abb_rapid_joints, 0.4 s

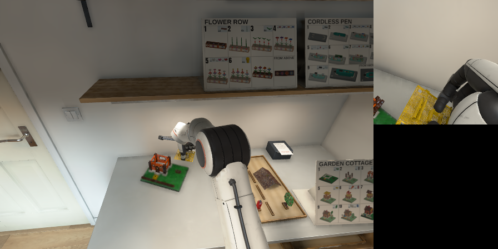R joints -11 39 86 -48 32 52, 795 90 109, -1 -1 -100, 95 -31 0, 8, tips 25 45 154, 25 84 156, 9 64 89, -14 60 80, -31 60 72. Torso joints 536. Base. Camera 31 149 823, 84 -7 -54, -9 -100 0
MoveAbsJ [-10.6,39.1,86.1,-48.1,31.6,51.8], vmax, fine, tool0;
g_MoveTo 8.3;
Set_thumb [24.7,44.8,154.5];
Set_index [25.4,84.3,156.2];
Set_middle [9.3,64.3,88.9];
Set_ring [-14.3,60.3,79.9];
Set_little [-31.1,59.7,72.5];
Set_torso [536.3];
Set_base [0.0,0.0,0.0];

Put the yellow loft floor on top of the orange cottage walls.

MoveAbsJ [-19.6,42.7,78.4,-52.2,43.3,58.2], vmax, fine, tool0;
g_MoveTo 0.0;
Set_thumb [25.2,51.4,152.1];
Set_index [26.6,77.3,153.2];
Set_middle [9.3,64.4,88.8];
Set_ring [-13.9,60.0,80.4];
Set_little [-30.4,58.8,72.8];
Set_base [0.0,-0.1,0.0];
